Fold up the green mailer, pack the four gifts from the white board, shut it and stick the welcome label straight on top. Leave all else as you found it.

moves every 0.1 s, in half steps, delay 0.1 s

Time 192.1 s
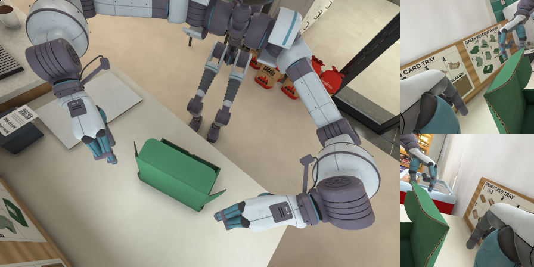C558 R460630309529593476533467412031t522523653i522593655m509554592e402609450 L543630270464593506589533533031t521477653i522407655m509446593e658639343

hold
hold
R516502492501500502500e504490488 L485502506499502498500
R533504485501498502500e509486476 L468504512e484494493
R543506479501496502500 L460506515501504497500e480492493
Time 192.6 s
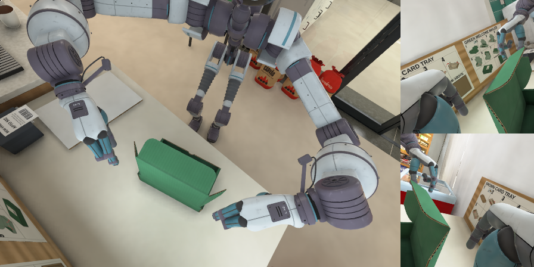C558 R463631307528593477534468412031t522523653i522593655m509554592e403608448 L539631271464593506589532532031t521477653i522407655m509446593e656639342

R541502478501496502500 L462502514e480492493
R542506480 L461508516501504497500
R541502483 L464504514500502500500
R533502497501514497500 L479502519503488501500
R523502512501528495500 L494502525504474502500
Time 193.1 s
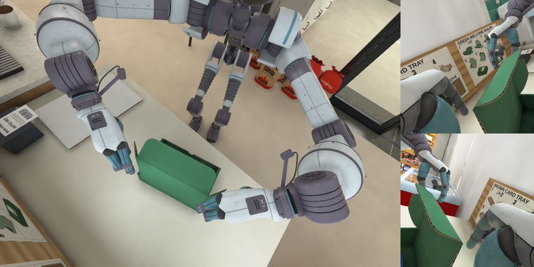C558 R474632303528593478532469411031t522523653i522593655m509554592e406606441 L530632275466594507589530533031t521477653i522407655m509446593e652638341

R524498521500534496500e495464526 L500498531503470505500
R528498520497532495500e498466520 L497498534501472506500
R532500514495518496500 L492500530500484507500
R530506508492502498500 L487504529498500508500
R530504508488490500500t502501500 L487504529493512509500
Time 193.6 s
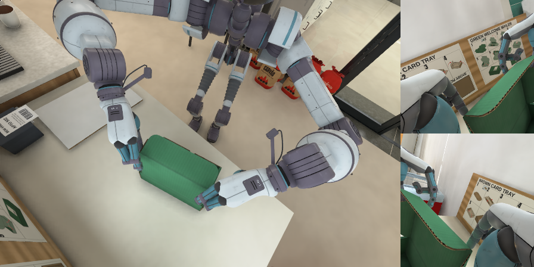C558 R481631306527591469513465407032t520522653i522593655m509554592e405601446 L529632282460592501581535548032t520478653i522407655m509446593e661640344

R530508515488482500500 L493508535492520510500t502498500
R529516525491480501500t503502500 L502514538493520509500t503498500e519522512
R526524531493482500500 L509524539496518505500
R521530532496484500500e491518520 L513530537498514504500
R518534531497488499500t504503501e492514519 L512534532499512503500t504498500
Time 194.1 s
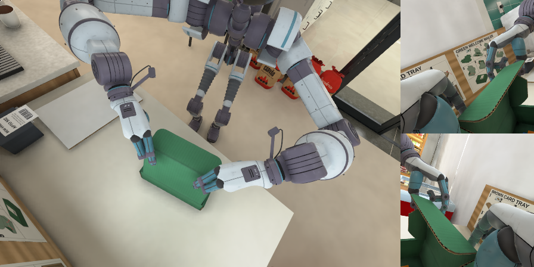C558 R487635313531589467528458413032t520522653i522593655m509554592e402605450 L530636292455589502585542533031t520478653i522407655m509446593e666646348

R518536526500492500500e493512516 L510538529500508500500
R516540523503496501500e497510507 L511542526502504496500t503497501m499500501
R512542521503502501500 L511542522502498496500
R509544518502506499500 L509544518502496499500
R505540516498508497500t502502499m500500501 L508540514500492504500t501498500
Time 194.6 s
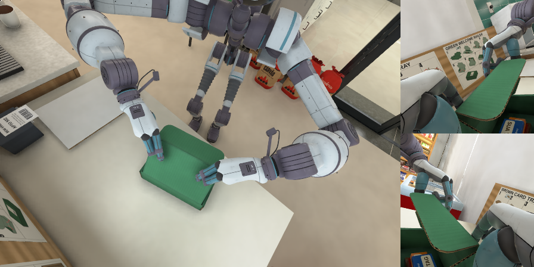C558 R491645319531590468529459413030t523523654i522593655m509554592e401609453 L532646298456590504586540531030t523477654i522407655m508446593e672650352

R502546515495510496500t501502499 L509544511500490507500
R501546513492514495500 L510544508500486512500e537520531
R499542510490514494500t500501500 L509542504499484514500t500499499e538518533
R499528505492510495500i500498500 L505526501
Rt499501500
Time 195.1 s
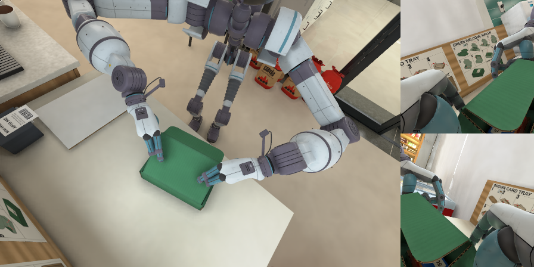C558 R491655322531586459518452414031t523523653i522595655m509554593e399618458 L535656300449586498579548540031t522477653i522406655m508446593e680655359

R499504498i500497500 L499502498
Rt499501500 Lt500498500i499502500m500500499
L501500497
Ri500496500 L513492487
L527476479499498498500
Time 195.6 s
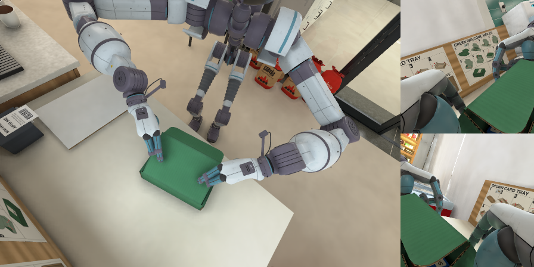C558 R491655322531586459518452414031t521523653i521595655m509554593e399619458 L535655299449586498579548540031t522477653i521407655m508446593e680655359

L534444482495492496500t500498500
Ri500496499 L527418495490484492500i500500499
Ri500496499 L508412525487478487500t500501500
L484420556486474485500i500499500
L462442581485474486500
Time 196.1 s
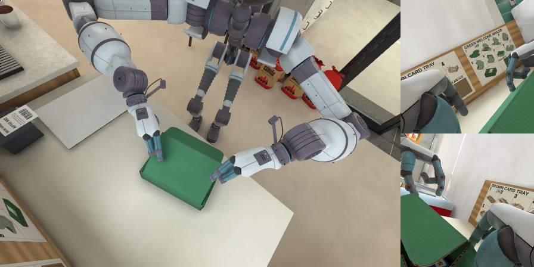C558 R491655322531586459518452414031t521523653i521594654m509554593e399619458 L540637302458589484576545547030t522477653i522407654m508446592e682644357

Ri500495500 L449460594485474486500
L443470599486474485500e429474451
L441476596486476485500e409472445
Rt501501499 L433504582485476486500e390484445
L428532564487478487500e377498450
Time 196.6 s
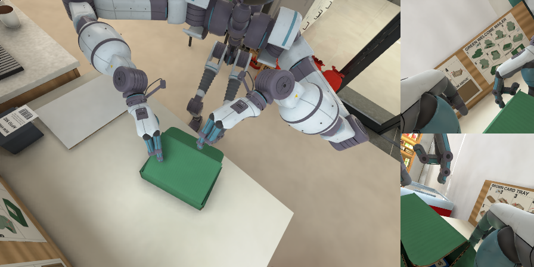C558 R491655322531586459518452414031t521523653i521594655m509554593e399619458 L526630325474590464569543558031t522477653i522406655m508446592e663639345

Ri500494499 L450530537492486491500e416502469
Rt501502500 L480512514
hold
hold
Rt501503500m500500499
